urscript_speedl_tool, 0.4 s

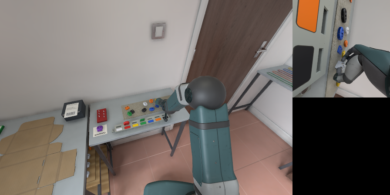R 133 669 625, 46 70 55, -78 2 63, 15, tips 17 25 107, 17 67 108, 7 44 67. Base. Head 7 44. Camera 683, 0 69 72, 100 0 0

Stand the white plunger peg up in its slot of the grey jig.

speedl(in_tool([0.005, 0.002, 0.000, -0.01, -0.01, 0.00]), a=5)
rq_move(222)
set_thumb([0.000, 0.000, 0.000])
set_index([0.000, 0.000, 0.000])
set_middle([0.000, 0.000, 0.000])
set_base([0.000, 0.000, 0.000])
set_head([0.00, 0.00])
